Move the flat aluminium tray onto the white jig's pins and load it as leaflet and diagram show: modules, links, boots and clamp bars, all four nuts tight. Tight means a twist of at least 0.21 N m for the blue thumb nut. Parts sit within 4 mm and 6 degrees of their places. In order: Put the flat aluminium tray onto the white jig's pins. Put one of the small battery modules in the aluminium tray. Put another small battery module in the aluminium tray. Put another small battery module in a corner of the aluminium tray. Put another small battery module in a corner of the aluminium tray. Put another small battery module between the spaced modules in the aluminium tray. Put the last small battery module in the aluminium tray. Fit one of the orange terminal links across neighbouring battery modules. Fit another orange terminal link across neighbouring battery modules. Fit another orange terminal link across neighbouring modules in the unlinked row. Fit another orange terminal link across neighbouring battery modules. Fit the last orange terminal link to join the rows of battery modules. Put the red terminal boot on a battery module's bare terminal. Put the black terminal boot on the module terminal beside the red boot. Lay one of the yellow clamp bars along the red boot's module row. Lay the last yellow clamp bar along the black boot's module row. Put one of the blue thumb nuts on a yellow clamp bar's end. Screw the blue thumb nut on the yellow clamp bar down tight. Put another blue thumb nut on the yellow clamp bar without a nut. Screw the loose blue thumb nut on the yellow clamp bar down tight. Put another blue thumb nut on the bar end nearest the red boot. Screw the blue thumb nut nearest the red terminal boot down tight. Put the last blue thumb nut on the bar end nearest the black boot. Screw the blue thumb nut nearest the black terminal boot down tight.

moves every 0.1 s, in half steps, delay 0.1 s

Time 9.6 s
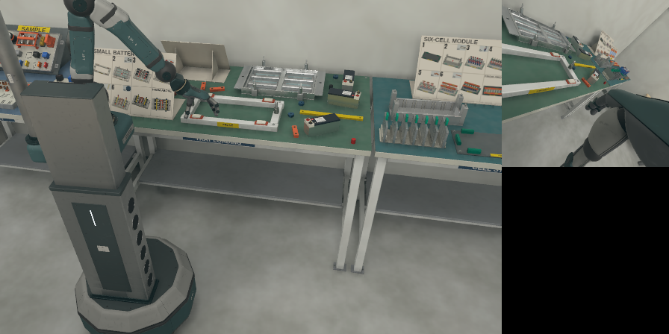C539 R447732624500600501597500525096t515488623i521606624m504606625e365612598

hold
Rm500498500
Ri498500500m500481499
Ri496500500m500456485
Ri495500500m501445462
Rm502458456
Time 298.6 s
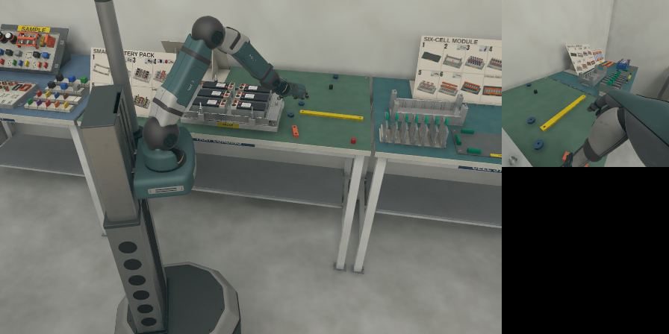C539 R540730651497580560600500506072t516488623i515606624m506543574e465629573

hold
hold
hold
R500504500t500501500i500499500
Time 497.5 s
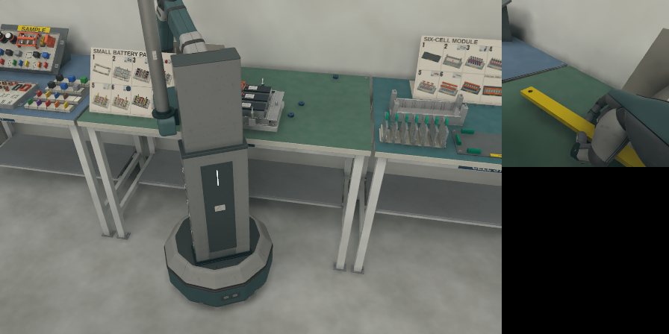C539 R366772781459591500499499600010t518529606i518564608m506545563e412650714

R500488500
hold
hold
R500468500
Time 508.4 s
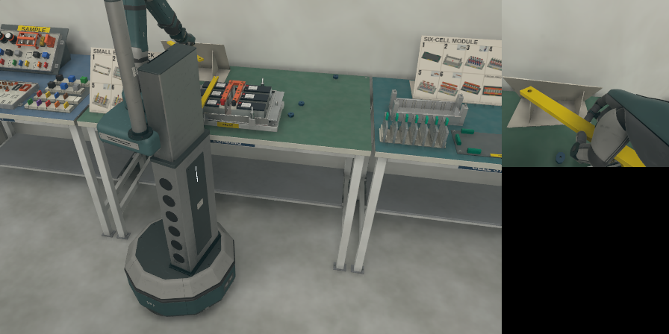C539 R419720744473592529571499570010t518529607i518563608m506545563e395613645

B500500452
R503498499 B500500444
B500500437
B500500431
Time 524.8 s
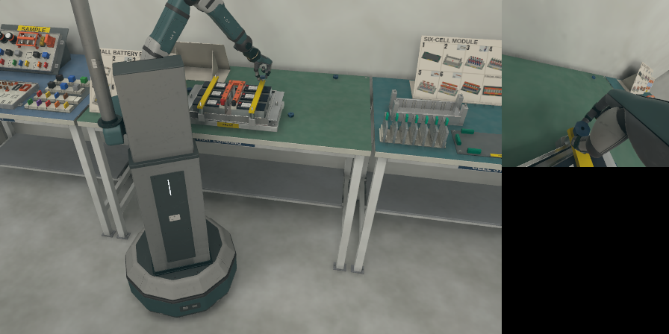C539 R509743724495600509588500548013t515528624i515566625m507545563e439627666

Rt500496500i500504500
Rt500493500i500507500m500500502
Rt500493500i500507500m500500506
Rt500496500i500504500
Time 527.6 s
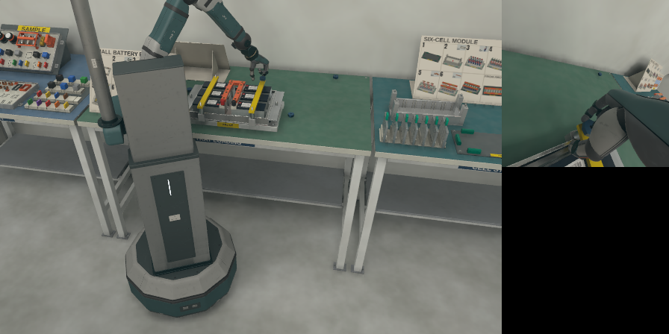C539 R506744724489599505587507548025t515520624i517577626m507544574e439627666

R508500479500506500500i498500500
R501498478500504500500i500496499
R494500477i500494499
R487500479i501494499
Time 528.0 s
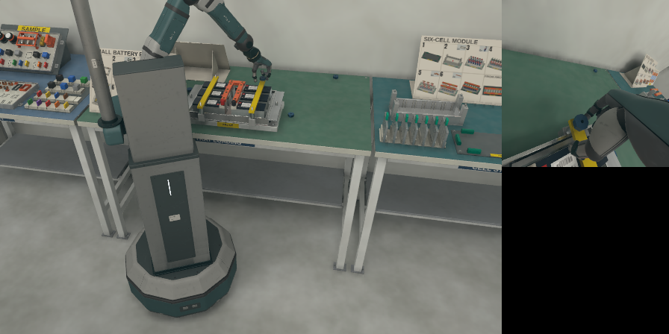C539 R507743719489599505589507545027t515520624i515579625m507544574e438626664

R478500484i501493500
R472500492i501492500
R470500504500496500500i502490500
R472502516500494500500i502490499
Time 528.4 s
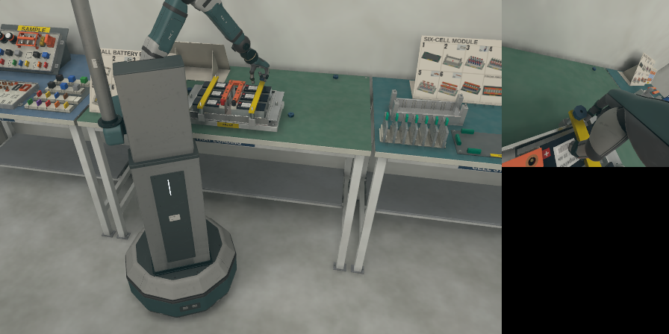C539 R503743716489599506589507545026t515520624i513578625m507544574e436624663

R478502528500492500500
R487500536500492500500i502498500
R499502534500494500500i501503501
R510502530i501507502
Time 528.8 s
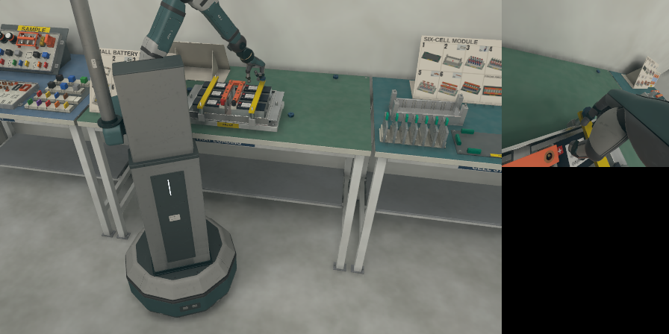C539 R500743719490599505587507548020t515520624i516565624m507544574e435624664

R519502525i500509502
R524502515i499512502
R527502504498502501500i499512501
R525502494500504500500i498510501
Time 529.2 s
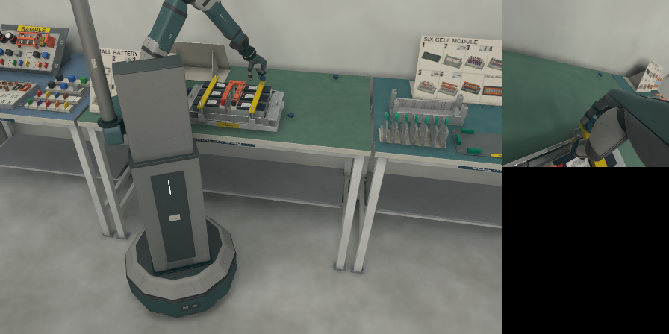C539 R503744724489599505587507550022t515520624i517570625m507544574e438626667

R523502486500506500500i498508500
R516500480500506500500
R508500479500504500500i499500499
R499500479500504500500i500496500
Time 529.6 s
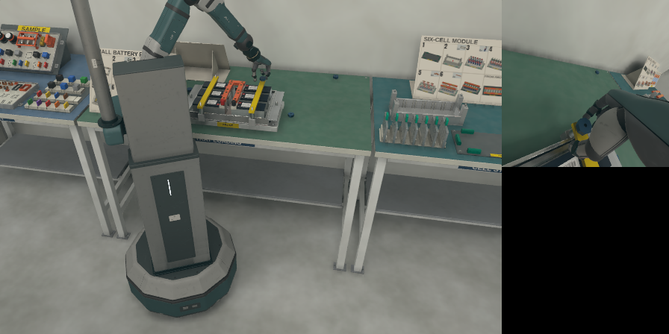C539 R507744721489599505588507546027t515520624i515580626m507544574e439627665

R493500479i500494500
R487500479i500493500
R478500484i500492499
R472500492i501491499
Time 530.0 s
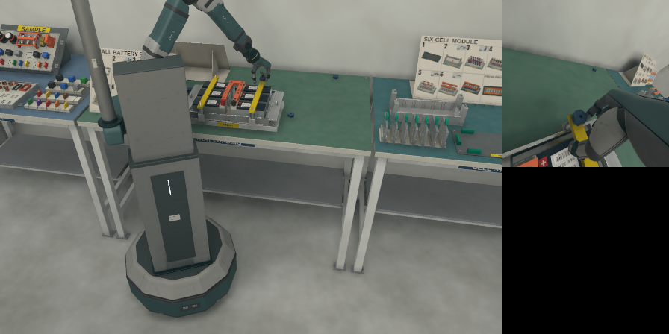C539 R506744717490599506589507545027t515520624i514580626m507544574e437625663

R470500504500496500500i502490499
R472500516500494500500i503489499
R476500529500492500500
R487500536500492500500i502497500
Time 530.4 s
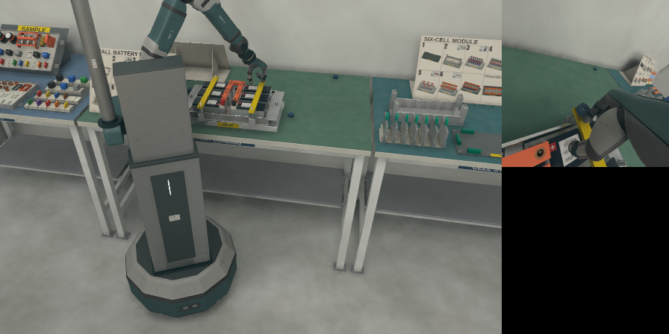C539 R501744717489599506588507546021t515520624i515568624m507544574e435624663

R501502534498494501500i501503501
R510504530i500506502
R518504523500498500500i500509502
R524502515500500500500i499511502
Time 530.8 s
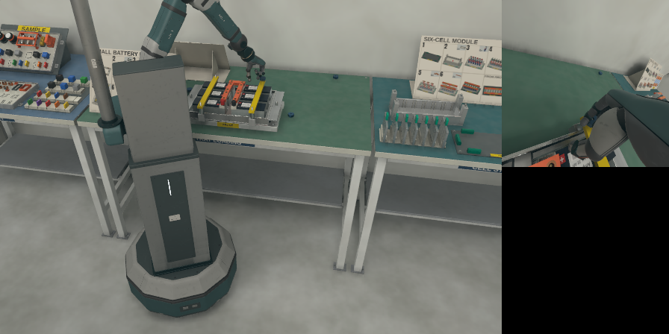C539 R501744723489599505586507550019t515520624i517564624m507544574e436626666

R527502504500502500500i498512501
R525502494500504500500i498511501
R522500484500506500500i498509500
R516500480500506500500i498504500
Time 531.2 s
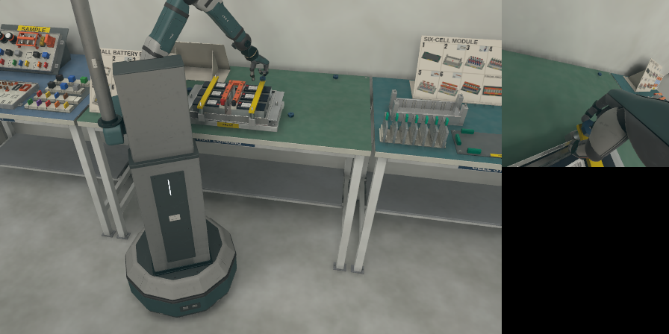C539 R506744723489599505587507548026t515520624i516577626m507544574e439627666

R508500479500504500500
R499500479500504500500i500496500
R492500477i500495500
R487500479i501493499
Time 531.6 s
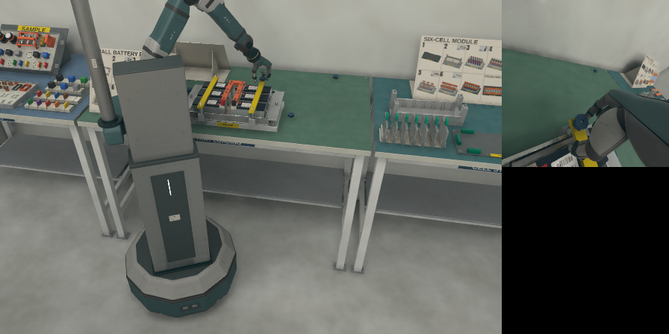C539 R507744720489599505589507546027t515520624i515580626m507544574e439626665

R479500486i501492499
R472502492500498500500i501491499
R470500504500496500500i502490499
R472500516500494500500i503489499
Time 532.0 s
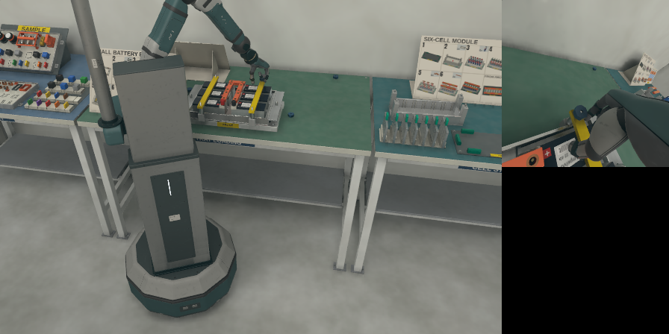C539 R504744716490599506589507545027t515520624i513579625m507544574e437625663

R478500528500492500500
R487500536500492500500
R499502536i501503501
R510504530498496501500i500506502
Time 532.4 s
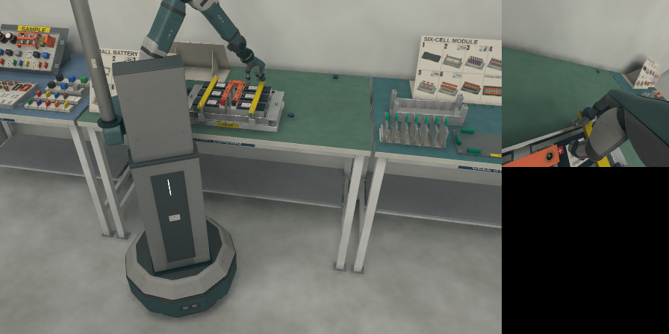C539 R500744719490599505587506548020t515520624i516565623m507544574e435624664

R520504523i500509502
R523504513500502500500i499511502
R527502504i499512502
R524500496500504500500i498511501
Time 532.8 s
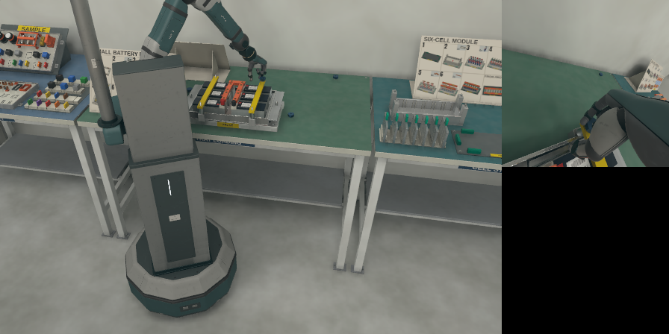C539 R503744724489599505587507549021t515520624i517569625m507544574e438627667

Ri498509501
Ri498505500
Ri498501500
R500500500i499497499
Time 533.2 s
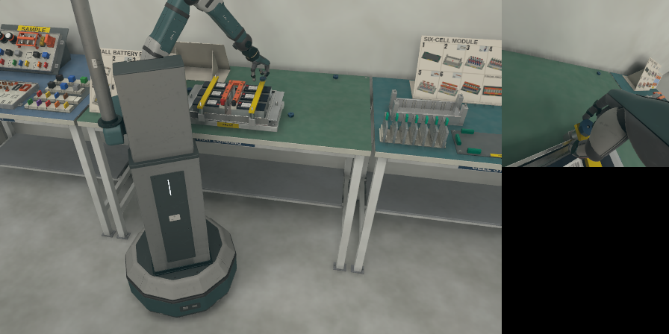C539 R506744724489599505587507548027t515520624i515580626m507544574e439627667

Ri500495499
Ri501495499
R499500503i501495500
Ri501495500
Ri501494500
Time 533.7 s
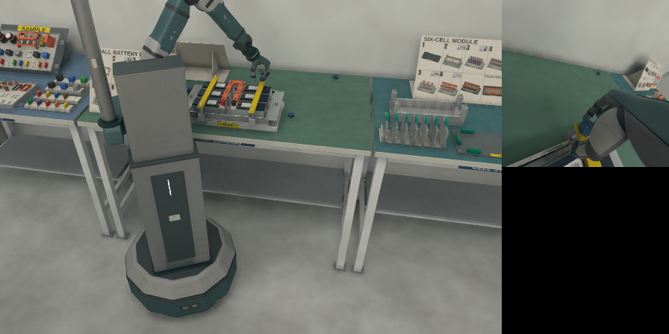C539 R506744724489599505587507548026t515520624i515578625m507544574e439627667

hold
Ri500494499
Ri500494499
R504500492i500494499
R508500487500502500500i500494499
R506500481500504500500i500494499
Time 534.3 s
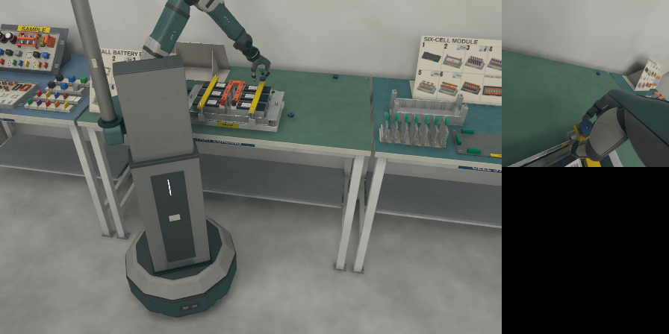C539 R507744723490599505588507548025t515519624i515575625m507544574e439627666

R503500478500504500500i500494499
R498500475500504500500
R491500473i500492499
R484500476499502503500i501491499
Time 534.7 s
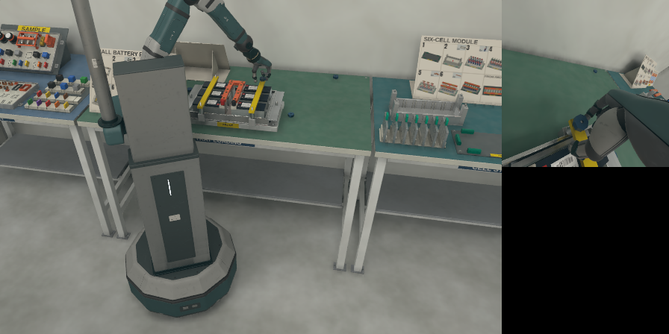C539 R507744719490599506589506545026t515520624i514578625m507544574e439626665

R477500482i501489499
R472502492
R473502501500496500500i503488499
R478500505
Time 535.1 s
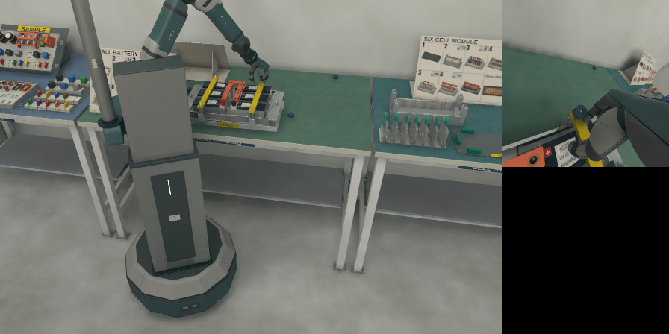C539 R503744716489599506589507545023t515520624i514571625m507544574e436624663

Ri502496500
Ri501501501
Ri500504501
Ri500506501
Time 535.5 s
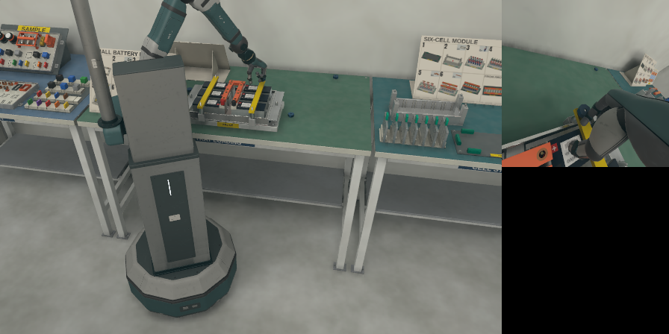C539 R502744716489599505589507546020t515520624i516566625m507544574e436624663

Ri500507501
Ri500508501
R498502507i500510501
R492502513500496500500i500511501
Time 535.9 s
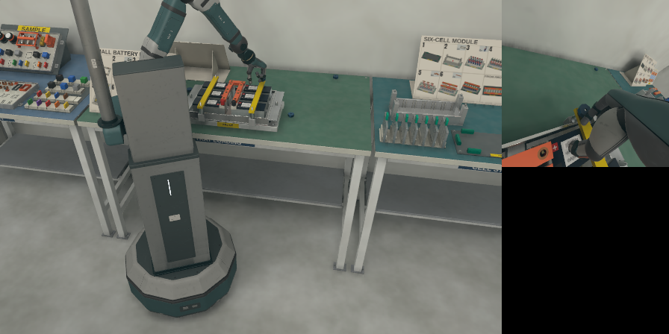C539 R501744716489599506589507546021t515520624i516567625m507544574e436624663

R488502521500494500500i500512501
R492502528500494500500i500513501
R499502530i500513501
R508504529500496500500i499514501
